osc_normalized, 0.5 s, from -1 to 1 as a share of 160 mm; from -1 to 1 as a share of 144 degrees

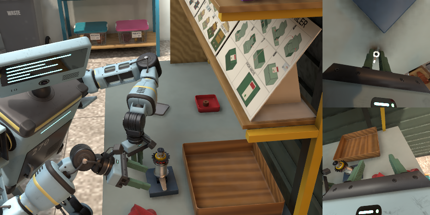R 635 -119 229, 70 51 -50, 59 -81 -1, 70. L 439 141 15, 1 0 -100, -39 -92 0, 17. Base. Camera 1126 -899 1062, -41 74 -53, 88 47 -1

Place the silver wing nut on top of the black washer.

[0.000, 0.000, 0.000, 0.000, 0.000, 0.000, -0.28, 0.032, -0.011, 0.393, 0.000, 0.000, -0.019, 0.83, 0.000, 0.000, 0.000]
